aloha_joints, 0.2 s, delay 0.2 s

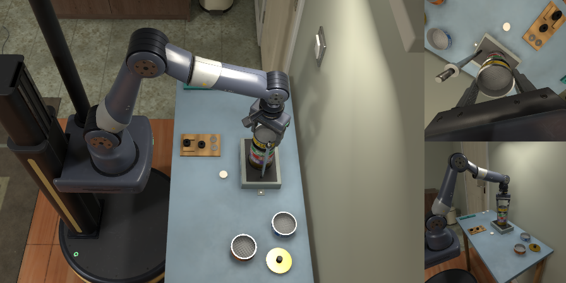R joints 1 33 71 0 76 -55, 551 -12 192, 0 0 -100, -80 59 0, 75. Torso joints 428. Base. Camera 390 -737 1284, 0 54 -84, 100 2 1
[0.026, 0.568, 1.246, 0.000, 1.324, -0.960, 0.68, 0.428, 0.000, 0.000, 0.000]

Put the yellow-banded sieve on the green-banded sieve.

[0.025, 0.569, 1.262, 0.000, 1.303, -0.959, 0.60, 0.428, 0.000, 0.000, 0.000]
